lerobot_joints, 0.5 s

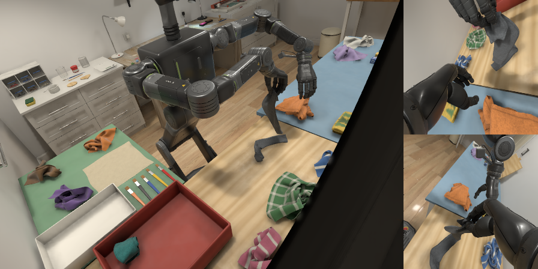R joints 88 -5 -86 89 81 -60 12, 329 229 1046, 0 -5 -100, 11 99 -5, 0, tips 16 43 123, 21 57 126, 4 54 124, -13 51 122, -27 53 109. L joints 18 89 -31 106 115 -45 -48, 386 384 968, 5 -6 -100, -64 76 -7, 36, tips 15 -22 125, 21 -72 125, 4 -72 126, -13 -73 122, -28 -74 109. Torso joints 357. Base. Camera 843 -561 1619, -63 44 -64, 68 72 -17
{"right_j1.pos": 88.5, "right_j2.pos": -5.4, "right_j3.pos": -86.5, "right_j4.pos": 89.4, "right_j5.pos": 80.5, "right_j6.pos": -60.2, "right_j7.pos": 12.3, "right_grip.pos": 0, "right_thumb_x.pos": 16.1, "right_thumb_y.pos": 42.7, "right_thumb_z.pos": 123.0, "right_index_x.pos": 20.7, "right_index_y.pos": 57.0, "right_index_z.pos": 125.6, "right_middle_x.pos": 4.3, "right_middle_y.pos": 54.4, "right_middle_z.pos": 124.4, "right_ring_x.pos": -12.6, "right_ring_y.pos": 50.7, "right_ring_z.pos": 121.8, "right_little_x.pos": -27.2, "right_little_y.pos": 52.6, "right_little_z.pos": 108.9, "left_j1.pos": 17.6, "left_j2.pos": 88.6, "left_j3.pos": -31.0, "left_j4.pos": 106.2, "left_j5.pos": 114.8, "left_j6.pos": -45.0, "left_j7.pos": -48.1, "left_grip.pos": 37, "left_thumb_x.pos": 14.8, "left_thumb_y.pos": -21.5, "left_thumb_z.pos": 124.6, "left_index_x.pos": 21.1, "left_index_y.pos": -72.2, "left_index_z.pos": 125.4, "left_middle_x.pos": 3.6, "left_middle_y.pos": -71.9, "left_middle_z.pos": 125.7, "left_ring_x.pos": -12.6, "left_ring_y.pos": -72.8, "left_ring_z.pos": 121.7, "left_little_x.pos": -27.7, "left_little_y.pos": -74.4, "left_little_z.pos": 109.3, "t1.pos": 356.7, "forward.pos": 0.0, "left.pos": 0.0, "turn_left.pos": 0.0}

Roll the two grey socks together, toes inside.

{"right_j1.pos": 88.4, "right_j2.pos": -4.8, "right_j3.pos": -88.9, "right_j4.pos": 92.5, "right_j5.pos": 80.3, "right_j6.pos": -57.2, "right_j7.pos": 12.7, "right_grip.pos": 0, "right_thumb_x.pos": 16.8, "right_thumb_y.pos": 54.5, "right_thumb_z.pos": 118.2, "right_index_x.pos": 20.1, "right_index_y.pos": 46.1, "right_index_z.pos": 121.6, "right_middle_x.pos": 4.4, "right_middle_y.pos": 51.6, "right_middle_z.pos": 123.1, "right_ring_x.pos": -12.6, "right_ring_y.pos": 51.1, "right_ring_z.pos": 121.8, "right_little_x.pos": -27.1, "right_little_y.pos": 53.0, "right_little_z.pos": 108.9, "left_j1.pos": 17.7, "left_j2.pos": 88.7, "left_j3.pos": -30.9, "left_j4.pos": 106.3, "left_j5.pos": 114.8, "left_j6.pos": -45.1, "left_j7.pos": -48.0, "left_grip.pos": 38, "left_thumb_x.pos": 14.9, "left_thumb_y.pos": -20.9, "left_thumb_z.pos": 124.6, "left_index_x.pos": 21.1, "left_index_y.pos": -72.2, "left_index_z.pos": 125.4, "left_middle_x.pos": 3.6, "left_middle_y.pos": -72.0, "left_middle_z.pos": 125.6, "left_ring_x.pos": -12.5, "left_ring_y.pos": -72.9, "left_ring_z.pos": 121.7, "left_little_x.pos": -27.7, "left_little_y.pos": -74.6, "left_little_z.pos": 109.3, "t1.pos": 356.0, "forward.pos": -0.1, "left.pos": 0.0, "turn_left.pos": 0.0}
